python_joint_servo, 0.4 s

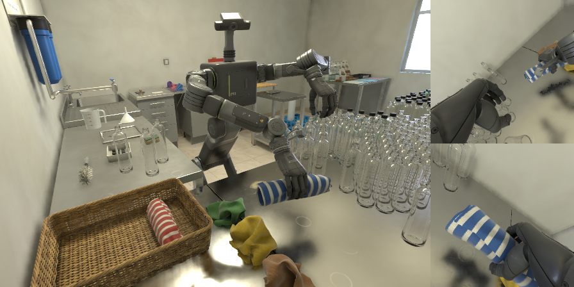R joints 88 34 -111 77 49 -52 80, 635 -228 145, 7 -2 -100, 97 -24 7, 48, tips 19 12 124, 21 76 125, 4 73 126, -13 73 122, -28 74 109. L joints 98 23 -84 93 66 -78 59, 537 17 353, 0 0 -100, -98 22 0, 31, tips 15 -24 124, 21 -70 125, 4 -70 125, -13 -70 122, -28 -72 110. Torso joints 361. Base. Camera 1037 -816 604, -77 52 -38, 57 82 -4
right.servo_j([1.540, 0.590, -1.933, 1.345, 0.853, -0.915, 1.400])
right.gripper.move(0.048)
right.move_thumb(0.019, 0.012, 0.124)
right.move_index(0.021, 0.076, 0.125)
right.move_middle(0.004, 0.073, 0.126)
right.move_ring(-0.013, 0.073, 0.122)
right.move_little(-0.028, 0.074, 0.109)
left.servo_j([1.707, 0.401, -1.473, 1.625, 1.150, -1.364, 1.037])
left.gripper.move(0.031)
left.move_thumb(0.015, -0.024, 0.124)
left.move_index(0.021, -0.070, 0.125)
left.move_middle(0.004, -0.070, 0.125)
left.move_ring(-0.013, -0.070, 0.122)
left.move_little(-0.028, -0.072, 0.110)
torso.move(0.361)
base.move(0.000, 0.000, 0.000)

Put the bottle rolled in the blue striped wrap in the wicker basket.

right.servo_j([1.573, 0.680, -1.929, 1.433, 0.841, -1.074, 1.551])
right.gripper.move(0.033)
right.move_thumb(0.018, 0.047, 0.116)
right.move_index(0.021, 0.055, 0.122)
right.move_middle(0.004, 0.062, 0.122)
right.move_ring(-0.013, 0.070, 0.121)
right.move_little(-0.027, 0.072, 0.109)
left.servo_j([1.696, 0.403, -1.480, 1.629, 1.140, -1.356, 1.043])
torso.move(0.367)
